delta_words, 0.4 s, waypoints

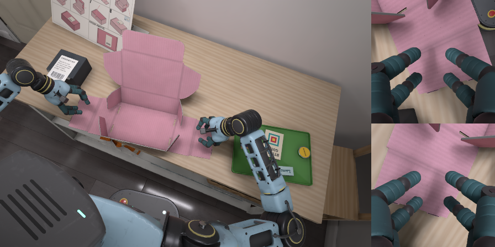R 115 792 289, -42 89 17, -19 -27 94, 28, tips 19 -22 131, 19 22 131, -19 22 131, -19 -22 131. L -352 793 393, 45 89 -2, -57 27 -77, 28, tips 18 22 131, 19 -22 131, -19 -23 132, -19 22 131. Base. Camera 862, 5 92 38, 100 -6 0

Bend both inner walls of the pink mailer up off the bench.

R right 23 down 14 near 6 tipaway 17 ccw 24 tipleft 4 open 1t500499500i500500500m500500500r500500500 L left 23 down 14 away 5 tipaway 14 cw 23 tipright 11 close 1t500500500i500499500m500500500r500501500 B500500500
